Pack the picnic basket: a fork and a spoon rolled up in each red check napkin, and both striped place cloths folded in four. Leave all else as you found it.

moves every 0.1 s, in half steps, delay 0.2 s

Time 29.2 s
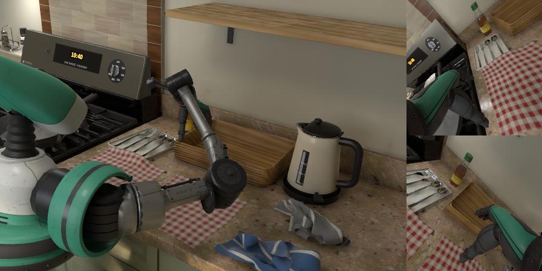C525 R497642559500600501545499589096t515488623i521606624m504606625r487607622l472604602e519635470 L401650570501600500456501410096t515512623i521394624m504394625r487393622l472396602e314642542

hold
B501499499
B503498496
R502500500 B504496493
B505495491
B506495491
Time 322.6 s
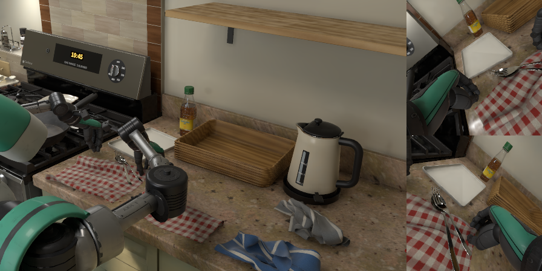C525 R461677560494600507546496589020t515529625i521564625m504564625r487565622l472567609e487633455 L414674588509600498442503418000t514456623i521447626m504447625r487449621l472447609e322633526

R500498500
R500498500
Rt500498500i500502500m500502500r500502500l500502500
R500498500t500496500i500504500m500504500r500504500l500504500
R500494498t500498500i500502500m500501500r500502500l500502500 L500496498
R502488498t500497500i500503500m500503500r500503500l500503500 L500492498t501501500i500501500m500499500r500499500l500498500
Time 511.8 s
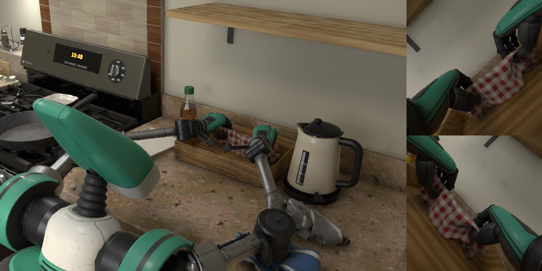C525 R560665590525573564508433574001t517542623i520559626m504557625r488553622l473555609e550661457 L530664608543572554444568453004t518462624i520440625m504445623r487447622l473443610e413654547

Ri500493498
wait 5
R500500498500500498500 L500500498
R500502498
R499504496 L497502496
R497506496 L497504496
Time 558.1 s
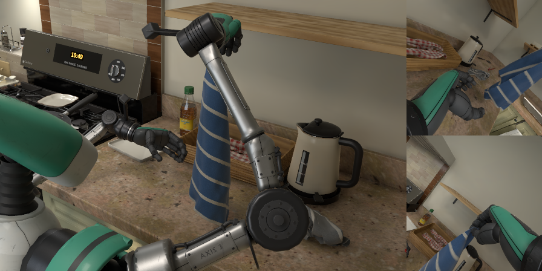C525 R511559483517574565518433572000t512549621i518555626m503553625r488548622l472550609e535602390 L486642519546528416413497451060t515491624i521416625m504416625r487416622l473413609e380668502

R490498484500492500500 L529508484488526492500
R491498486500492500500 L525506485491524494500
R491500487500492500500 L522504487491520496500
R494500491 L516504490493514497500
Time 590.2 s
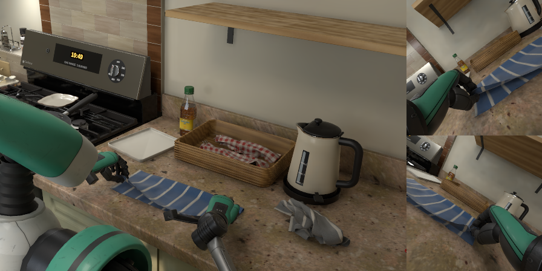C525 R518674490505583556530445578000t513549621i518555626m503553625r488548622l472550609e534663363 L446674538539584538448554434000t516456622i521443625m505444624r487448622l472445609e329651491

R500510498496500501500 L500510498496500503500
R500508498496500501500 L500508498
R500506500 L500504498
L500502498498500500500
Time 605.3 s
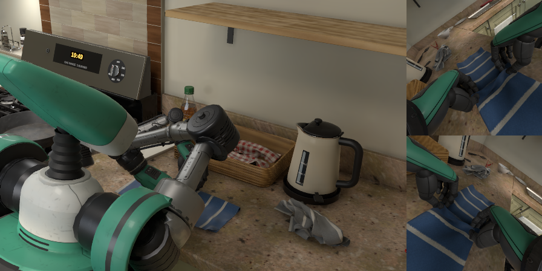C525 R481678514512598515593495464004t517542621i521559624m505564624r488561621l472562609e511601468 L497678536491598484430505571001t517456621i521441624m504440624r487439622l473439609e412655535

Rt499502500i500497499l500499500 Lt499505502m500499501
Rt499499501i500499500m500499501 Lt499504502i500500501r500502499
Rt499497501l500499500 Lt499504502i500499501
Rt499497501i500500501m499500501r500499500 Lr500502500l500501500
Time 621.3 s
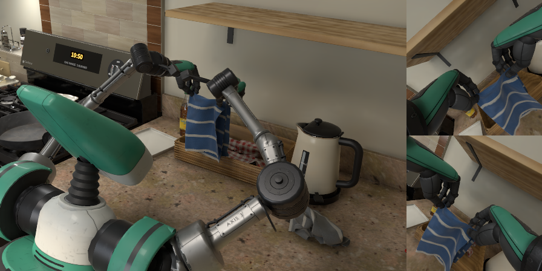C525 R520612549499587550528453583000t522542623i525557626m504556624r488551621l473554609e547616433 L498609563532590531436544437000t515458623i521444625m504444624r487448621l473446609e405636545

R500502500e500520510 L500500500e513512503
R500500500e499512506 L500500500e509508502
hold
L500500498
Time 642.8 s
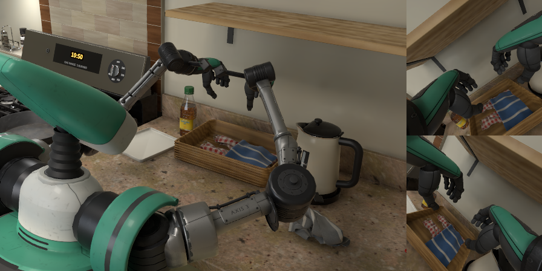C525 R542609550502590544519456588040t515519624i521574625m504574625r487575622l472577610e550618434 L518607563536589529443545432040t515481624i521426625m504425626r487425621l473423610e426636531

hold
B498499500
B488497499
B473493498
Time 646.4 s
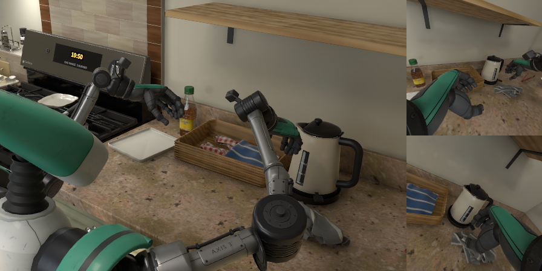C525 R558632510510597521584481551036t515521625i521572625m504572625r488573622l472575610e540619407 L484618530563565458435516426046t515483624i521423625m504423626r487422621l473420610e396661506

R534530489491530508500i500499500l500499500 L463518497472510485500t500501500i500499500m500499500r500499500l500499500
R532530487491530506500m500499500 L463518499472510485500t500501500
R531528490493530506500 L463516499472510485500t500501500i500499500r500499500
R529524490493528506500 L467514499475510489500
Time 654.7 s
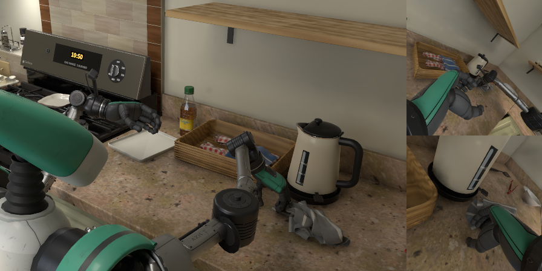C525 R558678518498600506599503489033t515523625i522572626m504571626r488571622l472573610e523633432 L468624529564526428426500433049t515485624i521421625m504421626r487421621l473419610e390676498

R474508501m500500501
R476508503i499499499
R474508503
R474506503
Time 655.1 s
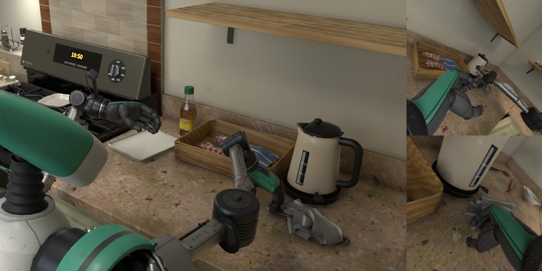C525 R553678518498600506599503489033t515523625i522571626m504571626r488571622l472573610e524633432 L468624529564526428426500433049t515485624i521421625m504421626r487421621l473419610e390676498

R478504502m500500501
R482502502
R490498500
R496492501500498502500
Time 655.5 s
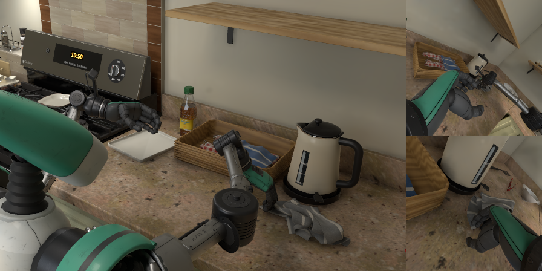C525 R549678519498600506599503489032t515523625i521570625m504571626r488571622l472573610e523633433 L468624529564526428426500433049t515485624i521421625m504421626r487421621l473419610e390676498

R502488500500496500500m500499500
R508486498500494498500m500499499
R514488497500492498500
R518490498499490496500
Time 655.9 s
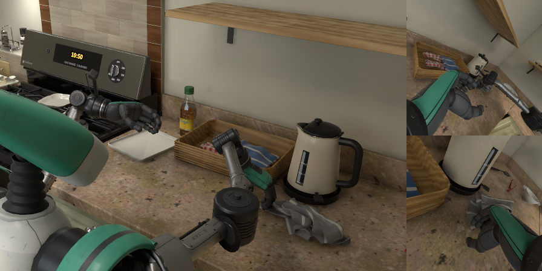C525 R548676519498600506600503491032t515523625i521570625m504571626r488571622l472573610e523632432 L468624529564526428426500433049t515485624i521421625m504421626r487421621l473419610e390676498

R520490498499490496500
R520492498501490496500
R514492497501492496500
R510494498500494498500
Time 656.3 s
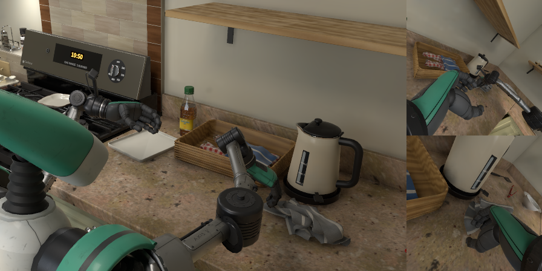C525 R552674518500600505600500498032t515523625i521570625m504570625r488571622l472573610e525631431 L468624529564526428426500433049t515485624i521421625m504421626r487421621l473419610e390676498

hold
hold
hold
R500502500r500499500
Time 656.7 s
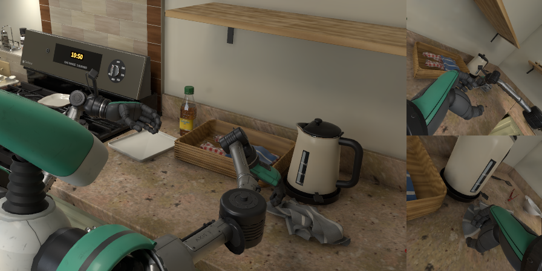C525 R554673518501600505600499502032t515523625i521570625m504570625r488571622l472573610e527630429 L468624529564526428426500433049t515485624i521421625m504421626r487421621l473419610e390676498

R502504500502502498500t500501500i500499501m500499500r500498500l501498500
R504508501t501505499i500499500
R506510501500504498500t500502500m500498500r500498500
R509512502500506498500i500499500r500499500
R509512502500506498500i500501500r500499500l500499500
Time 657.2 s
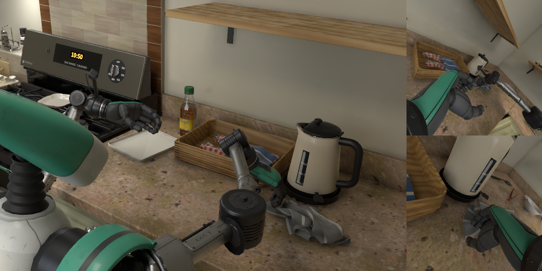C525 R555675518502600505600498500028t515526624i521569625m504569625r488570622l473572610e527631429 L468624529564526428426500433049t515485624i521421625m504421626r487421621l473419610e390676498

R506510501500504498500i500499500
R504510501500502498500
R504508499
R504508499
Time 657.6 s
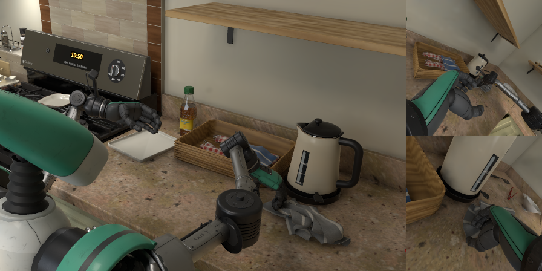C525 R556677519504600505600496497028t515525625i521569625m504568625r488568622l473571610e525632431 L468624529564526428426500433049t515485624i521421625m504421626r487421621l473419610e390676498

R506506499
R504508499
R504508499t500501500
R504510499
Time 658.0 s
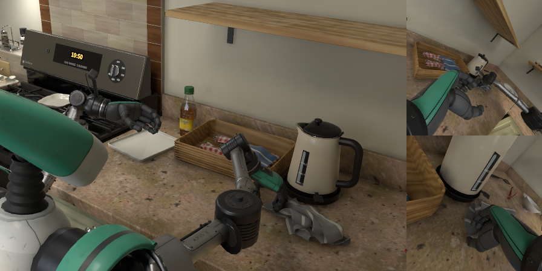C525 R557678519504600505600496497028t515524625i521568625m504568625r488568622l473571610e525632431 L468624529565526428426500433049t515485624i521421625m504421626r487421621l473419610e390676498

Rt500502499
hold
Rt500503499
Rt500502500r500498500l500498500
Rt501507499i500498500m500499500r500495500l500494500
Rt501512498i500495499m500498500r500495500
Rt502519495i500492498m500496499
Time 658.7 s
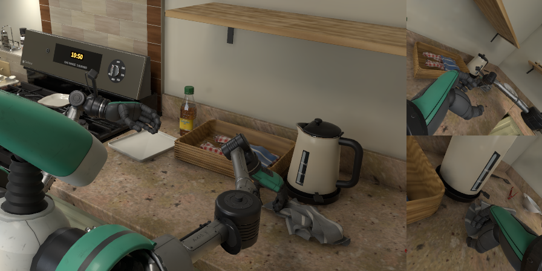C525 R557678519504600505600496497028t515524624i521568625m504567625r488568622l473570610e525633431 L468624529565526428426500433049t515485624i521421625m504421626r487421621l473419610e390676498

Rt502522493i500489497m500494499r500498500l500498500
R500506500500500500500t501514496r500498500l500498500
Ri500494499m500497500r500497500l500497500
Rt500501501r500496500l500497500
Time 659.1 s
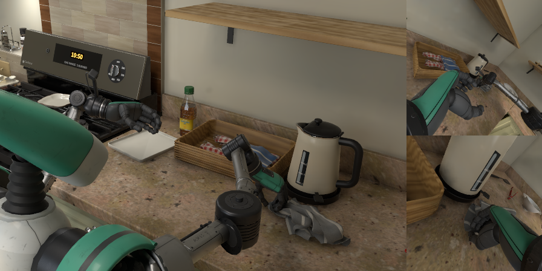C525 R558679519504600505600496496004t517542620i521560623m504562623r488563622l473565610e525633431 L468624529564526428426500433049t515485624i521421625m504421626r487421621l473419610e390676498

Rt500499501m500498501r500496500l500496500
Rt500498501i500498500
Rr500497500l500497500
Ri500498500m500499501
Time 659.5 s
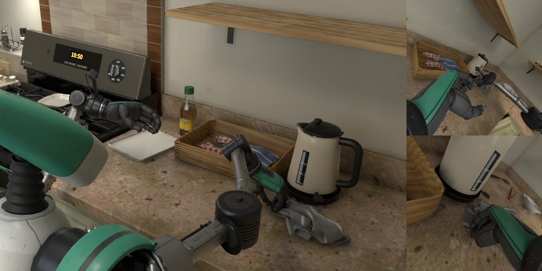C525 R558679519505600505600495496000t517546620i521557623m504559623r488559622l473561610e525633431 L468624529564526428426500433049t515485624i521421625m504421626r487421621l473419610e390676498

R498506500t500502500i500497500
Rt500507498i500495499m500498500r500499500l500499500
Rt501510496i500493497m500497499r500499500l500498500
Rt501512495i499491497m500495499r500498500
Rt502514494i499490496m500495499
Rt502516493i499488496m500495499l500499500
Rt502516492i499487495m500494498r500498500l500498500
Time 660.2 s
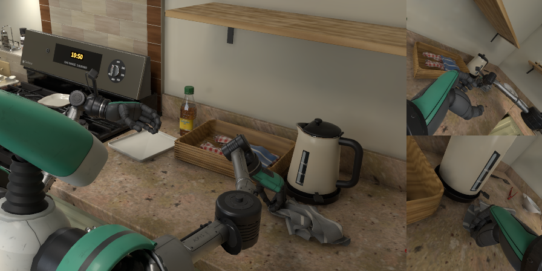C525 R558679519505600505600495496000t516547620i521555624m504555623r488554622l472556610e525633431 L468624529565526428426500433049t515485624i521421625m504421626r487421621l473419610e390676498

Rt503516492i499486495
Rt503517491m501494498r500498500l500498500
Ri500485494m501494498
Rm501493498r500499500
Rr500499500l500499500
Rt502518491
Rr500499500
hold
R498506500i498485494
R496504501m500493497l500499500
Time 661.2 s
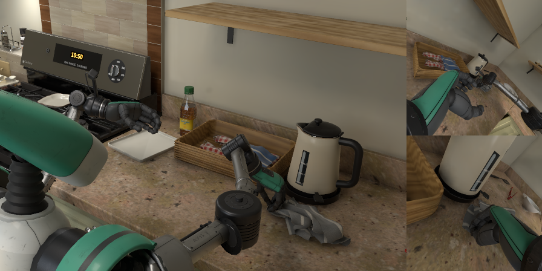C525 R558678518505600505600495496000t516548620i522555625m505554624r488550622l472553610e525633431 L468624529565526428426500433049t515485624i521421625m504421626r487421621l473419610e390676498

R496498501
R496492501t503518491i500484493r500499500
R496486501
R496484501t503518491m500493497
R496484499i497484493l500499500
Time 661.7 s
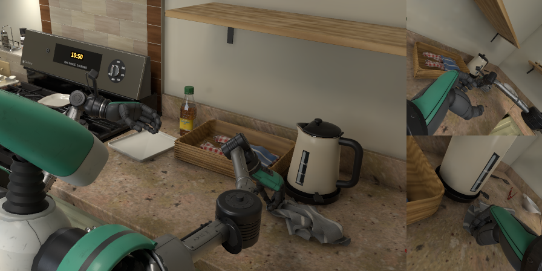C525 R557677519504600505600496496000t516549620i522555625m504553624r488550622l472552610e525632431 L468624529564526428426500433049t515485624i521421625m504421626r487421621l473419610e390676498

R498484498r500499500
R498484500t503518491i497483493
R498484500m501494497
R498488500
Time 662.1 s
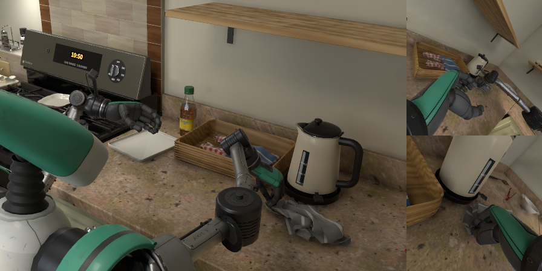C525 R557674519504600505600496496000t516550620i521556626m504551624r488549622l472551610e525631431 L468624529564526428426500433049t515485624i521421625m504421626r487421621l473419610e390676498

R498492498t503518490i500481492l500499500
hold
Rr500499500
hold
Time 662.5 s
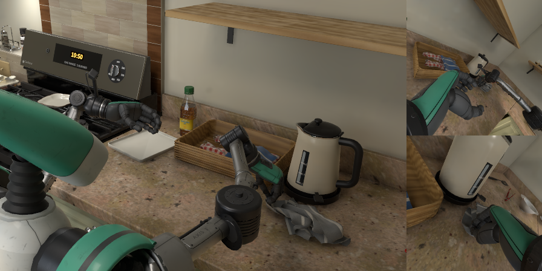C525 R556672519504600505600496497000t516550621i523555626m504551624r488549622l472550610e525630431 L468624529564526428426500433049t515485624i521421625m504421626r487421621l473419610e390676498

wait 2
R500496500
R498492498
R495486497
R495482497
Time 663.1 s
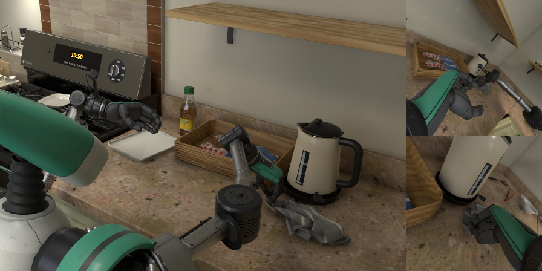C525 R556672519504600505600496496000t517550620i525554625m504551624r488548622l472550610e525630431 L468624529564526428426500433049t515485624i521421625m504421626r487421621l473419610e390676498

R493478497
R491478498
R493478495
R493480495
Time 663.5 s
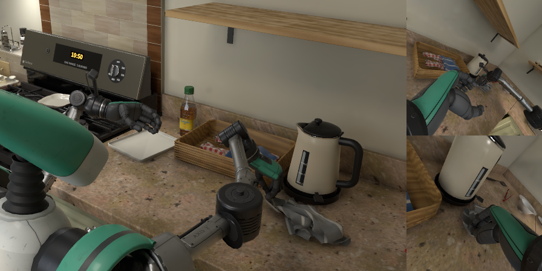C525 R555668518504600505600496496000t517550620i525554625m504551624r488548622l472550610e525628431 L468624529564526428426500433049t515485624i521421625m504421626r487421621l473419610e390676498

R493480495
R493480497
R495478497
R493478497
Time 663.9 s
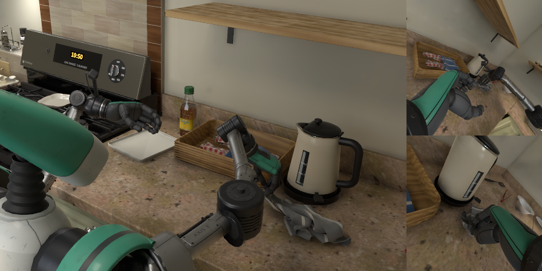C525 R553664517504600505600496496000t517550620i525554625m504551624r488548622l472550610e525626430 L468624529564526428426500433049t515485624i521421625m504421626r487421621l473419610e390676498

R495484497
R497490496
hold
hold
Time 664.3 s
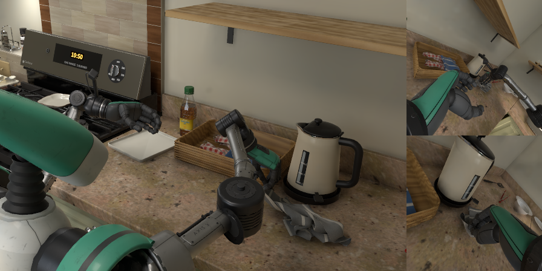C525 R552660517504600505600496497000t517550620i525554625m504551624r488548622l472550610e525624430 L468624529564526428426500433049t515485624i521421625m504421626r487421621l473419610e390676498

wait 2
R498496500
R496490499500498500500
R493482497502494498500
R493476493502490498500
R490472492501488496500t502518490e513496485
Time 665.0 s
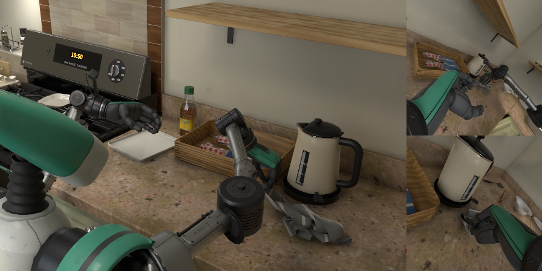C525 R552659517504600505600496497000t517550620i525554625m504551624r488548622l472550610e525624430 L468624529564526428426500433049t515485624i521421625m504421626r487421621l473419610e390676498

R488468492501486496500
R488466492502486498500
R486466493500486498500
R486466493499486496500
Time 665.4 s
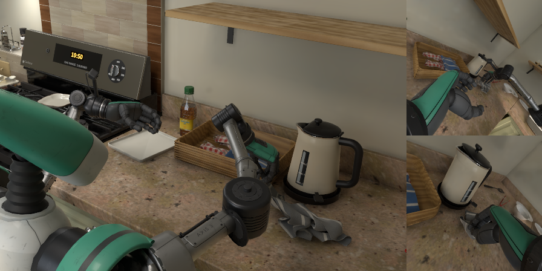C525 R550653515507600507600493505000t517550620i525554625m504551624r488548622l472550610e528622426 L468624529564526428426500433049t515485624i521421625m504421626r487421621l473419610e390676498

R486466493501486496500
R488466492502486498500
R488464492502486498500
R486464493501486496500
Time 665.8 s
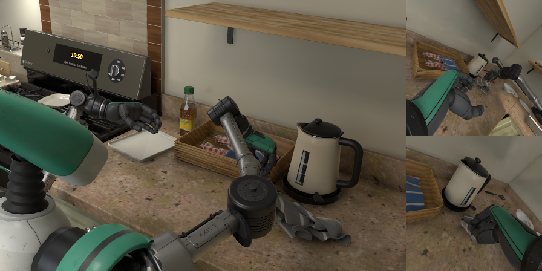C525 R547646514509599508598490516000t517550620i525554625m504551624r488548622l472550610e530619423 L468624529564526428426500433049t515485624i521421625m504421626r487421621l473419610e390676498

R486464493501486496500
R486462493503486495500
R486462491503486495500
R485462489503484495500
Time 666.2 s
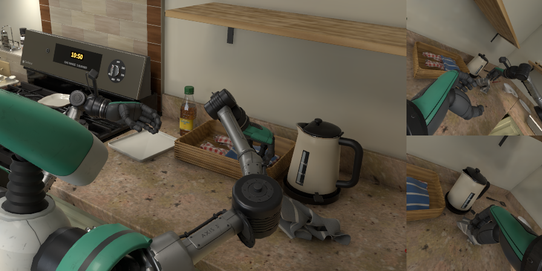C525 R545638512511599510596487526000t517550620i525554625m504551624r488548622l472550610e532617420 L468624529564526428426500433049t515485624i521421625m504421626r487421621l473419610e390676498

R483458489505482495500
R483456489505482495500
R483458489505482495500m500494497
R483458489505484493500
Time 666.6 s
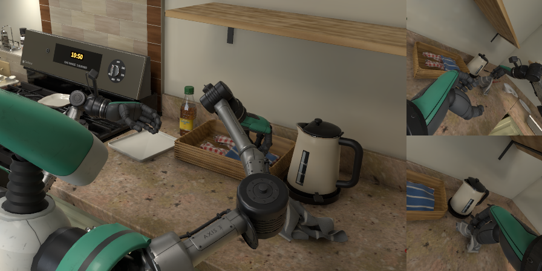C525 R542630511513598514591482536000t517550620i525554625m504551624r488548622l472550610e534614416 L468624529564526428426500433049t515485624i521421625m504421626r487421621l473419610e390676498

R483458487507484493500
R483458489507482494500
R483458489505482495500
R483462489505484493500
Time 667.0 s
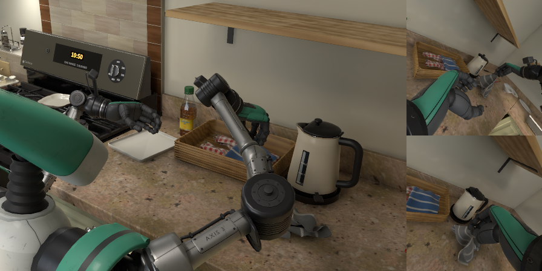C525 R538621509516597520585476547000t516551620i525553625m504548623r488548622l472550610e535611411 L468624529564526428426500433049t515485624i521421625m504421626r487421621l473419610e390676498

R488468490505488495500
R491476494504492497500
R495484497502494498500r500503500l500503500
R498492498
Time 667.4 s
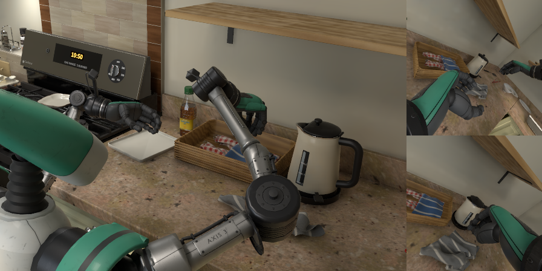C525 R535613507518595526578470555000t515554619i524552625m504547623r488548622l472550610e537610408 L468624529564526428426500433049t515485624i521421625m504421626r487421621l473419610e390676498

hold
Rt503512494i495488494m500498499
Rt501504498i496492497m500500501
Rt500495501i498496499m500502501
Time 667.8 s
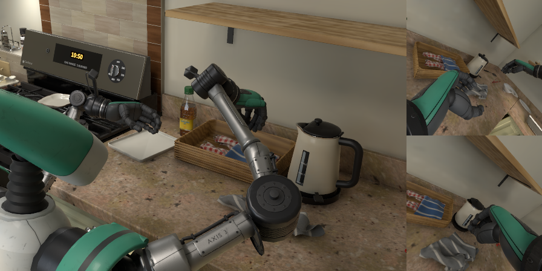C525 R534611506519595527576469557000t515554619i524552625m504547623r488550622l472553610e537609407 L468624529564526428426500433049t515485624i521421625m504421626r487421621l473419610e390676498

R502500498501498504500t500489503i500498500m500504502 L504500499502500502500
R505502493502496508500i500498500 L508502500505500505500
R511502485504494511500t499489503i500499501m499506503r500502500l500502500 L516504499510498508500
R518502478508490517500t498486503i500502501m499509503r500505500l500505500 L524508499513496514500
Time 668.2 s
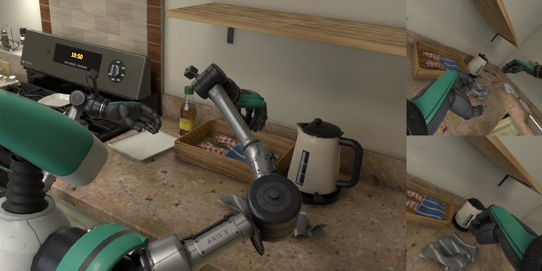C525 R534611506517595527576470557000t515551619i523555626m504547623r488551622l472553610e537609407 L468624529564527428426500433049t515485624i521421625m504421626r487421621l473419610e390676498

R525502472511486524500t498483503i501509502m499512503r500508500 L531510500518496519500
R526504468512484528500t498490502i500504500m500506501r500505500l500505500 L535510499521496520500t500499500i500501500m500501500r500501500
R526504468514484528500t500492501i499505499m500506500r500506500l500506499 L536512499521496522500
R526506468514484528500t501497501i499502499m500503500 L537512501521496522500
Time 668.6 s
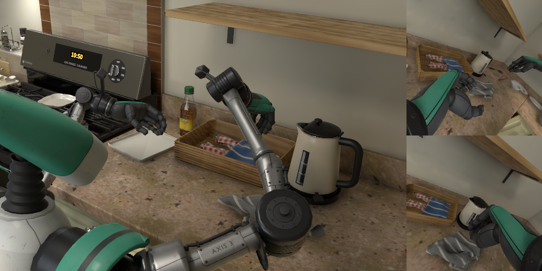C525 R537612502504594533575476561003t514538622i523558628m503556626r488555621l472557610e541613399 L473626529563539433427499432049t515485624i521421625m504421626r487421621l473419610e390673500

R526506468512486528500t501495501i499505499m500505500r500506500l500506500 L537512501523494522500l500501500
R526506468512486528500t501497501i499503499 L538512498523494522500
R527506470512484530500t501496500i499503499m501504499r500505500l500505500 L538512498523496522500
R527506470512484530500m501503500r500502500 L538514498521496522500t500499500i500501500m500501500r500501500
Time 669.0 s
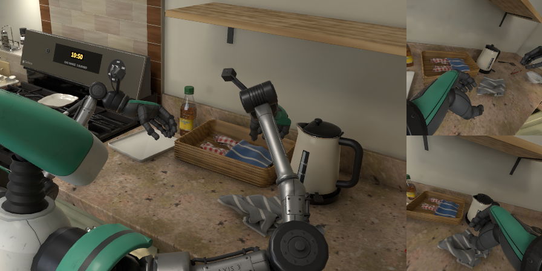C525 R542613496481589541572484568016t514531623i522563627m503561626r488562621l472563609e545620388 L481630529557559442429499429047t515484624i521422625m504422626r487421621l473419610e393667503

R522508469512484528500t501497501i500503500m501504500r500504500l500504500 L542518497521496520500
R516510470512486526500t500497501i500503500m500503500l500503500 L544520497521496520500
R513512473511486524500t500497501i500504500m500504500r500504500l500504500 L548526496520496518500t500499500i500501500l499501500
R509514474511486524500i500502500m500502500r500502500l500502500 L552530493520494518500m500501500r500501500
